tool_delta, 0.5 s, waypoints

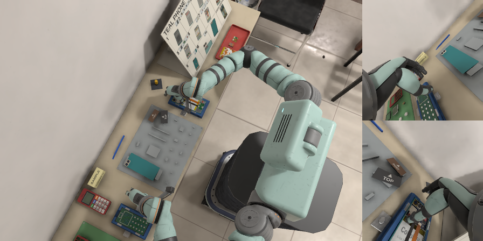R -36 1228 478, 0 100 0, -90 0 43, 49, tips 13 -4 105, 13 79 107, 6 37 62. L -151 1137 59, 0 100 0, 91 0 -42, 30, tips 12 -18 104, 20 -61 105, 5 -61 105. Base. Camera 1257, 0 96 29, 100 0 0

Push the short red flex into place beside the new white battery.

R500504503500500500501t500500500i500504499m500500499 L500500500500500500501t500500500i500499500m500500500 B500500500
